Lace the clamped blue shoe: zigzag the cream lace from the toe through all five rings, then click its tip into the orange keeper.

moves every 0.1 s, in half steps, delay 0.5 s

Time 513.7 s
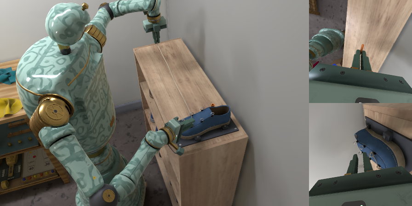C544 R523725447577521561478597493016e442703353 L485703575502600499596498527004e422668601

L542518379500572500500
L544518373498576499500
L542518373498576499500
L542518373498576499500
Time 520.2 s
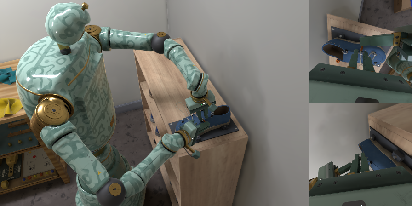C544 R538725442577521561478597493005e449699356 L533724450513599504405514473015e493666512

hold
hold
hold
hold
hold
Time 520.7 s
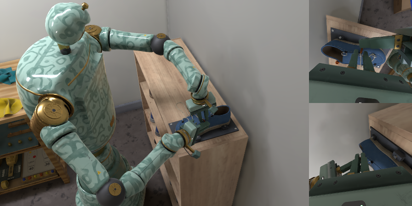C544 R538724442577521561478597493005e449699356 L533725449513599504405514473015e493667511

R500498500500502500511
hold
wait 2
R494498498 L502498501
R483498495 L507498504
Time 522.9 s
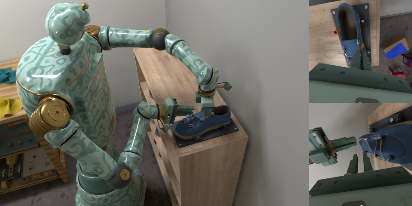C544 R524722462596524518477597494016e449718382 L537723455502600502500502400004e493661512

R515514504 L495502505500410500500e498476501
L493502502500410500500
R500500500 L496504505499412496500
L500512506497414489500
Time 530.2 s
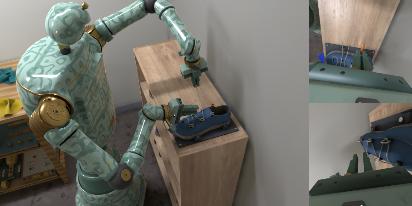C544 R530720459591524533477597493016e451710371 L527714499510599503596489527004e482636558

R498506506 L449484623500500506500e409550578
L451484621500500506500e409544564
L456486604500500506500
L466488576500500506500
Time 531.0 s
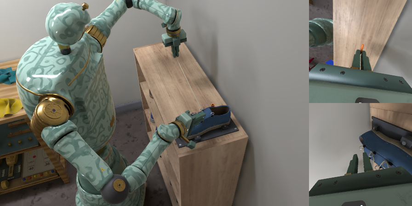C544 R534721452577521560478597494016e451700359 L507706549502600500596498527004e447650595

L532508409500584500500
L533508403498588499500
L531510403499588498500
L531510403499588498500e571486439
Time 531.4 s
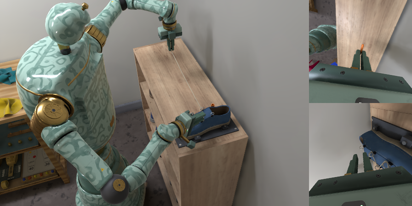C544 R534721452577521560478597494016e451700359 L504705554500600500598500519004e445652596

L533510403500588500500e568490436
L534510401500590500500
L532510401498590499500
L534510401498590499500
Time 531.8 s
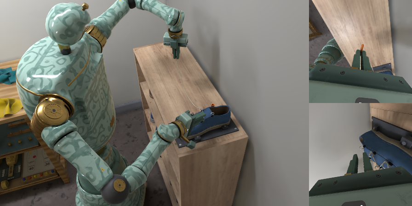C544 R534721452577521560478597494016e451700360 L511707537499600500593501463004e459647587

L532510407498588499500
L536512410499588498500
L537514419501588498500
L540516426500588500500
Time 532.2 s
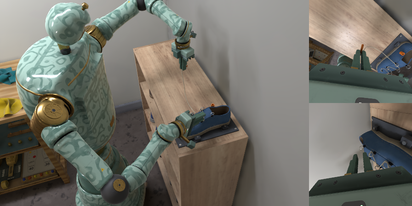C544 R534721452577521560478597494016e451700360 L517710517499600501552501415004e474645573

L540518432500586500500
L540518432499588498500e522530427
L540518432499584498500e517530426
L537520434501580498500
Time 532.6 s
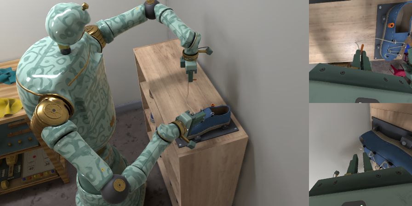C544 R534721452577521560478597494016e451700360 L525713495500600500482500402004e488652553

L531528440501568496500
L525534447505552489500
L517532463505532483500
L510528480505516481500
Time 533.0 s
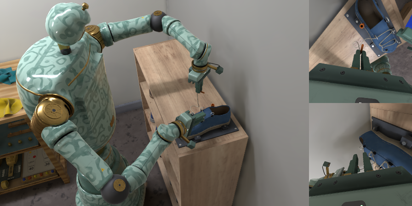C544 R535721452577521560478597494016e451700360 L533716482499600500433499426004e492657542

L504518493504504485500
hold
L500502500501500496500
hold
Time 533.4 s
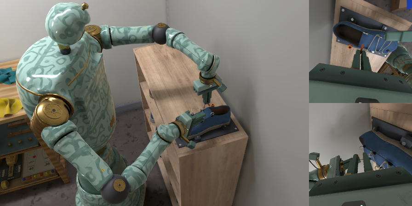C544 R535721452577521560478597494016e451700360 L539722469502600501406502466005e494664526

hold
hold
R508502502 L501502496
R518506503 L502504492
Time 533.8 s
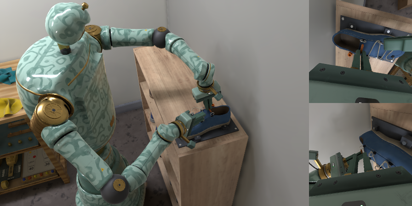C544 R534721452577521560478597494016e451700360 L541726466513599504405513473005e494667525

R528510504 L503504488500498500500
R533510507500498500500 L504500487
R536510506 L504498485
R534510505 L504498485
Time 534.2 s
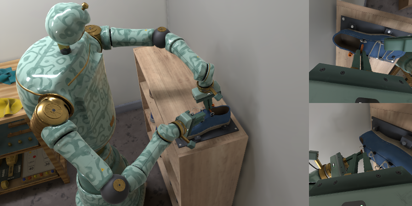C544 R535722452577521560478597494016e451700360 L541726466513599504405514473005e494667524

R527508506 L502498484
R521506508 L502498486
R514504508
R510502507
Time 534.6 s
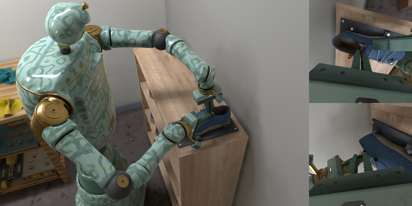C544 R541724453577521561478597494016e454700363 L542727464513599504405514472005e494668522

R505500504
hold
hold
R498500499500500500484
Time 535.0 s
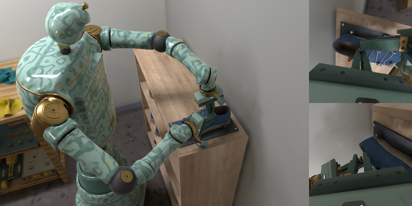C544 R547725454576521561478597494016e457700367 L543727461513599504405514472004e494668518

hold
hold
hold
hold
hold
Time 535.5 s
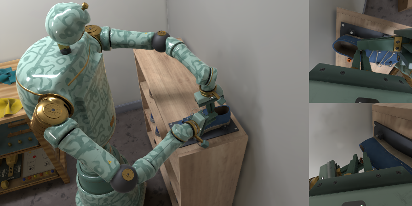C544 R548726455577521561478597494016e457700369 L543727461513599504405514472004e494668518

L498498499500500500511
hold
R499498502
hold
R501498496 L500494500
R502498486 L500482500
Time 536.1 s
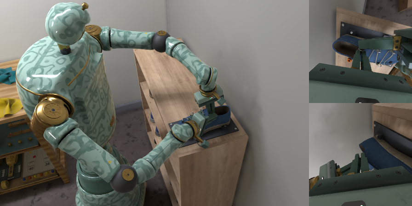C544 R548726455576521561478597494005e457700369 L543727461513599504405514472005e494668518

R507494469 L499472502498494499500
R513486447 L497464503498482499500
R518476422 L496466507496464501500
R523462396 L495472511495444503500e501470502
R527452381 L496478515495428503500e502470501
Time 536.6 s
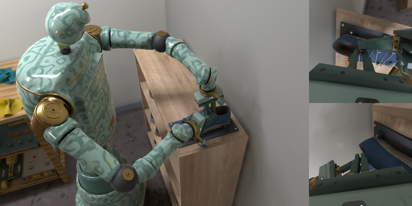C544 R548726454577521561478597494005e457700368 L543726461513599504405514472016e494667518

R528448377 L496480513493424502500e501474502
R528448377 L496482513493422502500e498476506
R528446377 L494480515493422502500
R526448377 L494480515493424502500
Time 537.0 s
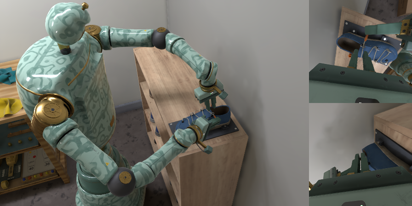C544 R551722441577521561478597494005e455694359 L542720462512599504412513455016e494662519

R528450377 L494480513493424502500
R527450381 L494482513493424502500
R527450389 L496480513493424502500
R516466434510502503500 L496480513493424504500e497472512
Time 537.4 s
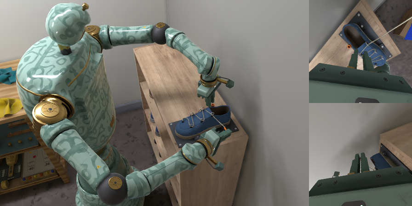C544 R556713419577521561478597494005e453684351 L542716464508600505443509419016e494658519

R505492504525502507500 L497480512491422504500e496470513
R495516569539500511500 L498484508488424505500e497482518
R488530609544500512500 L501486504481426507500e500488521
R483538626548500514500 L506488500476428510500e496490528
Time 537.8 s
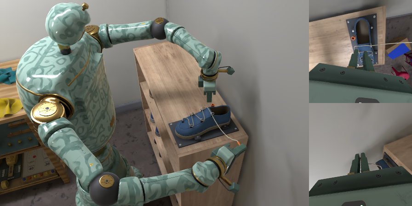C544 R563701390576521561478597494005e451672346 L541712467503600503501503400016e494652523

R482536630551500512500 L507486496476428512500
R481536628551500512500 L507488496476426512500
R481536626548500514500 L509486496474426509500
R481532619542500512500 L509486496474428509500
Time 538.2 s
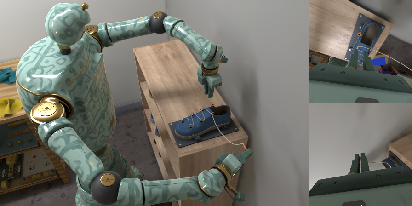C544 R564700393576513564472595513005e453678349 L540708469499600496554497416016e493648527

R480524609533502509500 L511486497474428509500
R480516594519502505500 L512490495474430509500e491488539
R476510585510500503500 L513492491471434508500e489490540
R479504569 L511500482460450503503e491510547
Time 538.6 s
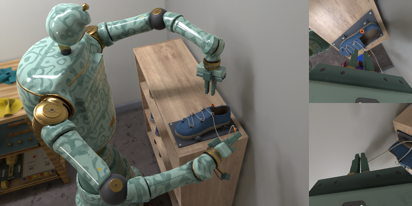C544 R560709420575497566463581545005e453698359 L542706468498598478590492457016e492646533

R483504553 L512516466445472495500
R490502535 L513524462445490489500
R495500517 L512520466454498487500
L506512477468502489500
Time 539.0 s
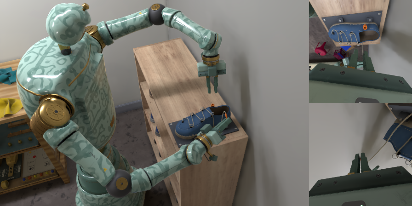C544 R557713440576489564459569560005e452709371 L544704467506593464600495503016e491645539

L501506488483502493500
hold
hold
hold
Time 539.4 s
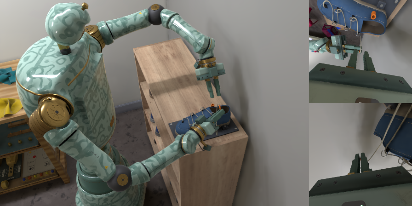C544 R554714452576488564459568561005e451715378 L548707461519573435596500529019e489656551

hold
hold
hold
hold
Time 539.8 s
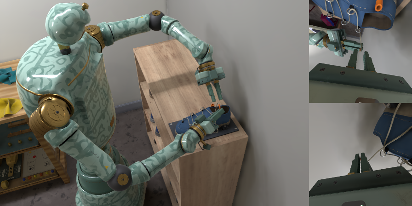C544 R554714452576488564459568561005e451715378 L548708459521565427596500528019e489660552

hold
hold
L498506491
L500512485
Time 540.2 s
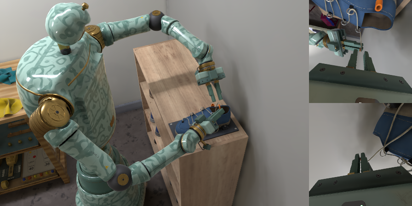C544 R554714452576488564459568561005e451715378 L548708459521565427596500528019e489661552

L500516484
L502514486498500499500
L501512488
L503510488
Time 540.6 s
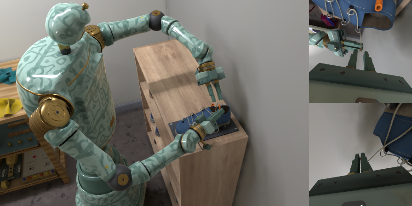C544 R554714452576488564459568561005e451715378 L548708458521565427596500528019e489661552

hold
hold
hold
L498498501500500500481
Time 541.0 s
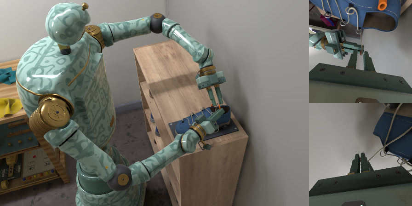C544 R554714452576488564459568561005e451715378 L549711455521564426596500528019e490663550

hold
hold
hold
hold
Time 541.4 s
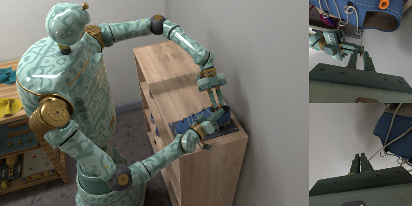C544 R554714452576488564459568561005e451715378 L549712454521564426596500528019e490664548

hold
R500498500500500500511
hold
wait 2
R492498500 L499496504
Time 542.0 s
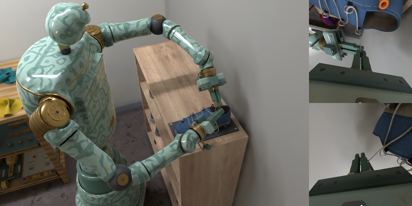C544 R553714452576488564459568561005e451715378 L549712454522564426596500528005e490664548

R480496497 L497490510502500501500
R468494495496502499500 L493490517512500503500
R459492499490506499500 L489498524527500508500
R455494512478510498505 L486508529540500511500e506438473
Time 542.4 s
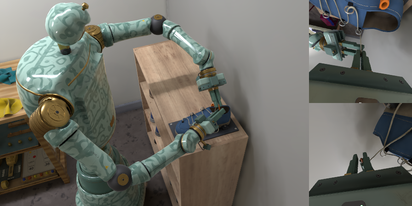C544 R554714452576488564459568561016e451715378 L549712454521564426596500528004e490664548

R463498527463516498500 L486512534550500516500
R469500537453522497508 L485514537555500518500
R470500541451524497500 L485514537556500516500
R470502539451526497512 L485512539554498515500
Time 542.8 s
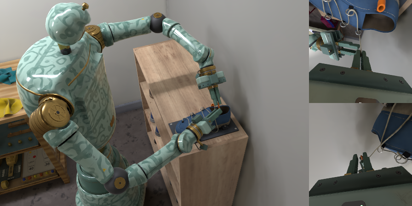C544 R548714451577490563460570559016e446718376 L548711457519571432596500527004e490659548

R471500537451526497500 L482510541552498515500
R470500539451526499512 L478510548540500511500
R471500537451524499500 L474514557521500506500
R470502539451524499504 L473516567
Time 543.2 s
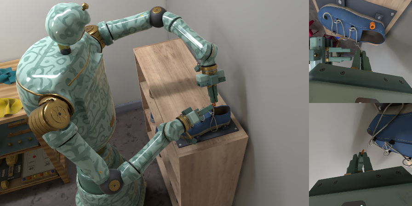C544 R542714457584504554467584544016e441723379 L545714464511590458596501527004e492650541

R471504537457524498500 L475518566
R474510534467524499503 L496518545
R479522531482522499500 L529518514
R485526525492520498500 L543516487
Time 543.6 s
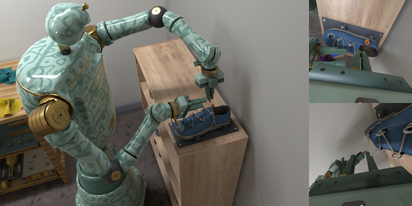C544 R535714465592519534474595517032e439728394 L542717473503599489596500528004e492644530

R488522520496514499500e490498535 L533512470
R492512514498508499500e502496515 L519508464
R494504507e508496500 L509502467
Re507498496 L505502476
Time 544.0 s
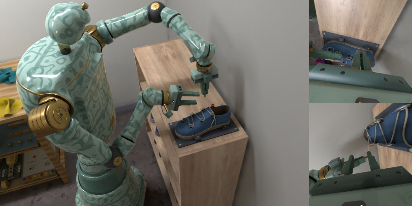C544 R530715473596525512476597494039e437729410 L539720484503599490596500528004e491644541

L503500488
R500500500500500500500
hold
hold
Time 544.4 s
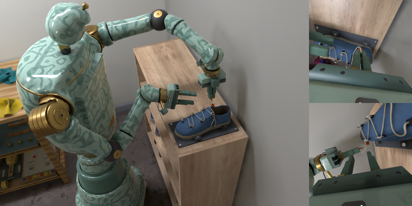C544 R527720477597524503476597493039e435729418 L546723478502599490596501528004e493649533

hold
hold
L500502500
L500508500
